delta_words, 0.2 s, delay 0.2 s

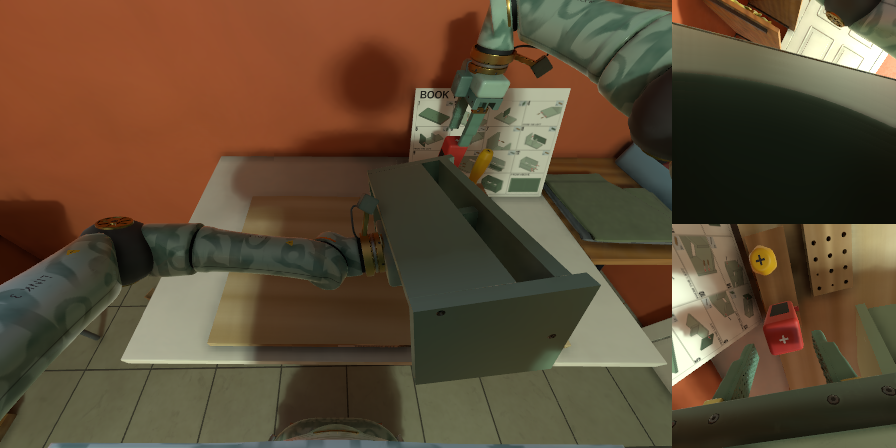R 265 290 501, -1 100 0, -2 0 -100, 60. L 191 314 234, 98 -17 8, 3 -26 -97, 15. Base. Head 0 50. Camera 558, 0 77 64, 100 0 0

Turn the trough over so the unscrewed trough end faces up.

R up 1 near 1 L left 4 near 1 tipnear 17 ccw 2 tipright 2 close 15 B500500500
